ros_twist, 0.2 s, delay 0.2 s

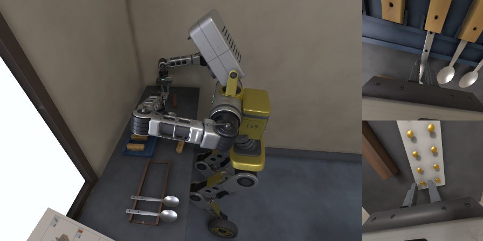R 495 -404 44, 0 0 -100, 99 13 0, 27. L 386 -13 42, -6 -1 -100, 12 -99 0, 13. Base. Camera 68 722 792, 20 -72 -66, -97 -24 -3

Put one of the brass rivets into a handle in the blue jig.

right_twist: {linear: {x: 0.000, y: -0.001, z: -0.007}, angular: {x: 0.00, y: 0.00, z: -0.02}}
right_gripper: {position: 0.027}
left_twist: {linear: {x: 0.078, y: 0.010, z: -0.002}, angular: {x: 0.01, y: -0.06, z: 0.00}}
left_gripper: {position: 0.000}
cmd_vel: {linear: {x: 0.000, y: 0.000}, angular: {z: 0.00}}
